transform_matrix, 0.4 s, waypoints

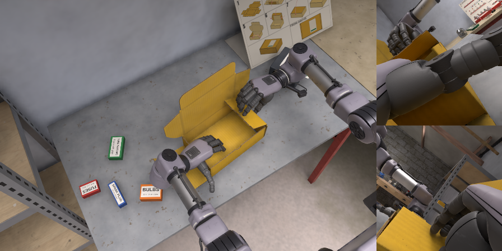R 546 -94 111, -3 75 -66, -3 66 75, 62, tips 15 -12 123, 22 63 127, 5 68 126, -12 63 122, -31 62 111. L 514 64 -4, 7 -48 -87, -11 87 -49, 82, tips 118 7 27, 24 -91 126, 5 -90 127, -14 -84 122, -37 -92 108. Base. Camera 115 309 1028, 46 -20 -86, -52 -85 -8
right matrix: -0.999 -0.027 -0.029 0.546 -0.040 0.658 0.752 -0.094 -0.001 0.752 -0.659 0.111; gripper: 0.062; thumb: 0.015 -0.012 0.123; index: 0.022 0.063 0.127; middle: 0.005 0.068 0.126; ring: -0.012 0.063 0.122; little: -0.031 0.062 0.111
left matrix: -0.991 -0.108 0.073 0.514 -0.130 0.867 -0.482 0.064 -0.012 -0.487 -0.873 -0.004; gripper: 0.082; thumb: 0.118 0.007 0.027; index: 0.024 -0.091 0.126; middle: 0.005 -0.090 0.127; ring: -0.014 -0.084 0.122; little: -0.037 -0.092 0.108
base: 0.000 0.000 0.000

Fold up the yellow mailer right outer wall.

right matrix: -0.999 -0.026 -0.030 0.544 -0.040 0.657 0.753 -0.094 0.000 0.753 -0.658 0.110; gripper: 0.044; thumb: 0.016 -0.009 0.124; index: 0.021 0.049 0.122; middle: 0.005 0.050 0.122; ring: -0.011 0.050 0.119; little: -0.029 0.052 0.108
left matrix: -0.992 -0.116 0.043 0.509 -0.122 0.855 -0.504 0.062 0.021 -0.505 -0.863 -0.015; gripper: 0.081; thumb: 0.118 0.006 0.027; index: 0.025 -0.091 0.126; middle: 0.005 -0.089 0.124; little: -0.038 -0.092 0.108
